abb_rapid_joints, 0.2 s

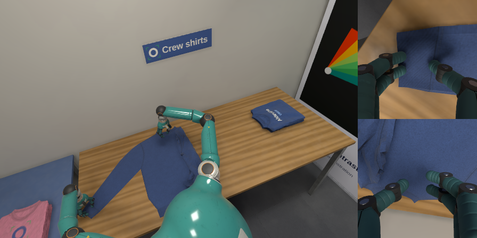R joints 117 88 -75 88 99 -93 -48, 563 -392 154, 11 -2 -99, 26 97 0, 25, tips 0 -21 145, 12 20 147, -12 21 147. L joints 119 59 -97 63 -72 78 -55, 651 270 20, 0 0 -100, 14 -99 0, 32, tips 0 25 145, 12 -24 147, -12 -24 146. Torso joints 361. Base. Camera -217 260 1185, 51 -54 -67, -79 -61 -11
T_ROB_R: MoveAbsJ [117.0,88.3,-74.9,88.0,99.2,-93.0,-47.9], vmax, fine, tool0;
T_ROB_R: g_MoveTo 24.6;
T_ROB_R: Set_thumb [0.0,-21.2,145.4];
T_ROB_R: Set_index [11.5,20.4,146.8];
T_ROB_R: Set_middle [-11.5,20.5,146.6];
T_ROB_L: MoveAbsJ [119.4,58.5,-97.4,62.9,-72.4,77.9,-54.8], vmax, fine, tool0;
T_ROB_L: g_MoveTo 32.3;
T_ROB_L: Set_thumb [0.0,25.3,145.3];
T_ROB_L: Set_index [11.5,-24.2,146.8];
T_ROB_L: Set_middle [-11.5,-24.1,146.4];
Set_torso [361.0];
Set_base [0.0,0.0,0.0];

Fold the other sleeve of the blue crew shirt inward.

T_ROB_R: g_MoveTo 25.2;
T_ROB_R: Set_thumb [0.0,-21.7,145.4];
T_ROB_R: Set_index [11.5,20.4,146.5];
T_ROB_R: Set_middle [-11.5,20.9,146.7];
T_ROB_L: MoveAbsJ [119.2,58.1,-97.4,62.5,-72.5,77.7,-54.8], vmax, fine, tool0;
T_ROB_L: g_MoveTo 22.1;
T_ROB_L: Set_thumb [0.0,20.3,145.3];
T_ROB_L: Set_index [11.5,-18.2,146.8];
T_ROB_L: Set_middle [-11.5,-19.1,146.4];
Set_base [0.0,-0.2,0.0];
